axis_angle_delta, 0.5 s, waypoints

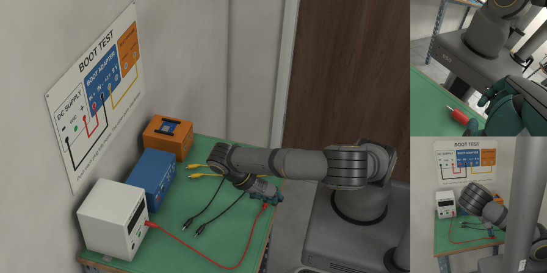R 300 79 31, 0 -23 -97, -100 1 0, 12, tips 14 22 90, 14 57 92, 5 37 62. Base. Camera 159 953 1061, 25 -70 -67, -95 -32 -1

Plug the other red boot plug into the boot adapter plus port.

position: 0.0 -1.0 -2.1; rotation: -0.15 -0.68 0.71 0.1; gripper: 1.2; thumb: 0.0 0.0 0.0; index: 0.0 -0.1 0.0; middle: 0.0 0.0 -0.1
base: 0.1 -0.1 0.0
